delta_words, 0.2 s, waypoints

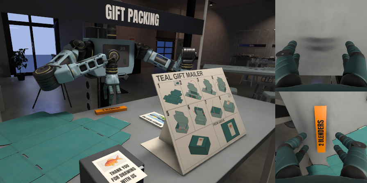R -127 275 860, 0 100 -1, 46 0 -89, 68, tips 19 -42 131, 19 42 131, -19 42 131, -19 -42 131. L 282 255 981, 0 100 0, -77 0 -64, 112, tips 19 66 131, 19 -66 131, -19 -66 131, -19 66 131. Base. Camera 349, 1 26 97, 100 -3 0

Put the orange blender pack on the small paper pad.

R left 1 down 39 away 2 tipaway 0 open 1t500500500i500500500m500500500r500500500 L right 0 B500500500
